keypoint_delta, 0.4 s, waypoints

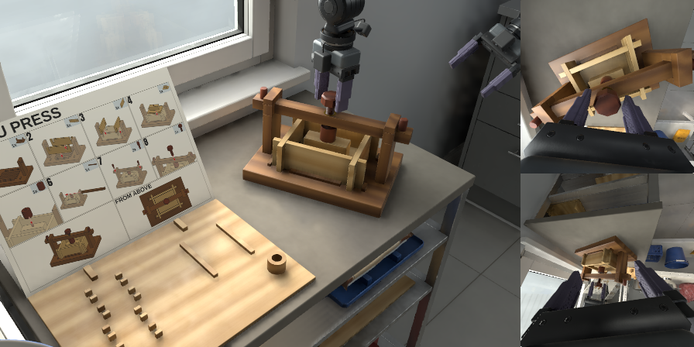R 491 557 1122, -71 66 -22, 52 29 -80, 94. L 160 561 1016, 0 100 0, 56 0 -83, 56. Base. Camera 756, 1 60 80, 100 -2 0

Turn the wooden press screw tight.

R500500499 L500500501534500552468501445 B500500500
